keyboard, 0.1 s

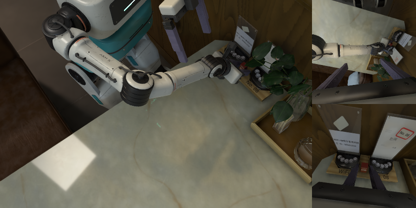R 266 1171 773, 57 71 42, 59 0 -81, 40. L 62 829 641, 29 91 -31, 54 12 83, 128. Base. Camera 1216, -6 88 47, 100 6 0

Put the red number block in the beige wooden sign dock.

R> a4 r2 s3
